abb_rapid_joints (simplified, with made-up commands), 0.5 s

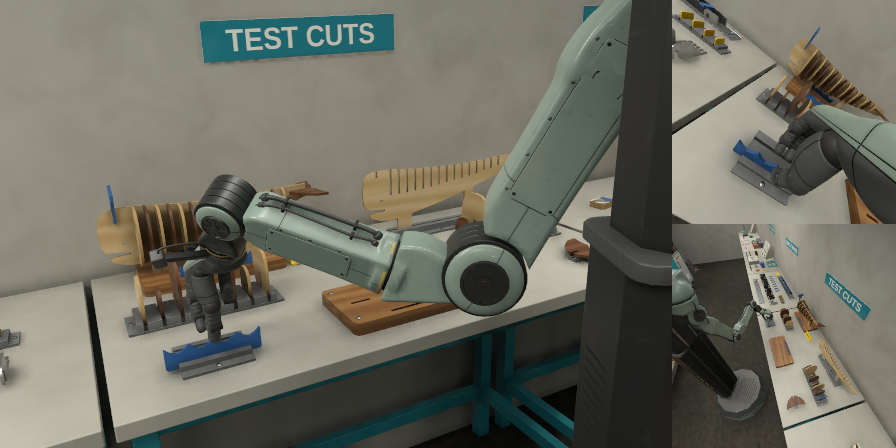R joints -80 20 89 -29 -86 50, 277 575 865, 0 1 -100, 90 43 1, 22, tips 19 35 148, 31 77 150, 8 76 150, -14 48 79. Torso joints 669. Base. Camera -574 341 1307, 95 2 -31, 1 -100 -5
MoveAbsJ [-79.5,20.4,89.1,-29.4,-85.8,50.0], v10, fine, tool0;
g_MoveTo 22.1;
Set_thumb [19.4,35.4,148.5];
Set_index [30.7,76.9,150.2];
Set_middle [7.7,76.4,150.1];
Set_ring [-13.6,48.5,79.4];
Set_torso [668.9];
Set_base [0.0,0.0,0.0];

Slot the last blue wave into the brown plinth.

MoveAbsJ [-79.5,19.5,85.3,-29.6,-81.9,52.2], v80, fine, tool0;
g_MoveTo 4.8;
Set_thumb [19.5,42.9,148.5];
Set_index [30.7,65.2,149.8];
Set_middle [7.7,66.1,149.7];
Set_ring [-13.6,48.5,79.6];
